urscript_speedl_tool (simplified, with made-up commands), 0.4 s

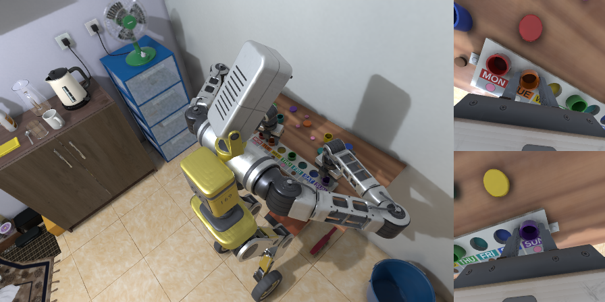R 259 1014 608, 0 100 0, 56 0 -83, 37. L 60 1014 845, 6 100 8, 84 0 -55, 37. Base. Camera 1047, -12 78 62, 99 15 0

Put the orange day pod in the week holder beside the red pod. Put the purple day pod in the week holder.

right: speedl(in_tool([-0.001, -0.001, 0.001, 0.00, 0.00, 0.00]), a=5)
right: rq_move(139)
left: speedl(in_tool([0.000, 0.001, 0.001, 0.00, 0.00, 0.00]), a=5)
left: rq_move(139)
set_base([0.000, 0.000, 0.000])
